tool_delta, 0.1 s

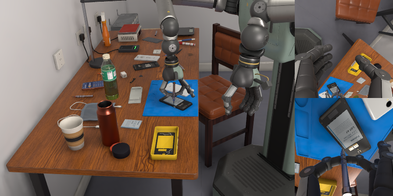R 64 712 1249, 2 100 -9, 97 0 24, 5, tips 0 -13 129, 23 81 144, 0 10 131, -23 81 144. L 245 553 862, -16 98 -8, -90 -18 -40, 52, tips 0 36 145, 23 -34 146, 0 -34 146, -23 -34 146. Base. Camera 770, -4 49 87, 100 8 0

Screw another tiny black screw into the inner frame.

R500501500499500500495t500522483i500501500m500467468r500501500 L500500500500500500499t500500500i500500500m500500500r500500500 B500500500
